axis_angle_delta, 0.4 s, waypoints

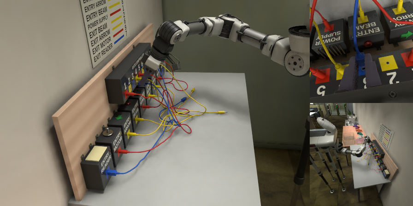R 822 87 210, 53 0 -85, 0 100 0, 13. Base. Camera 516 1052 643, 24 -85 -47, -97 -23 -8

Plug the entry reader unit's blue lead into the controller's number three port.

position: 0.1 0.1 0.0; rotation: 0.25 0.09 0.96 0.1; gripper: 0.0
base: 0.0 0.0 0.0
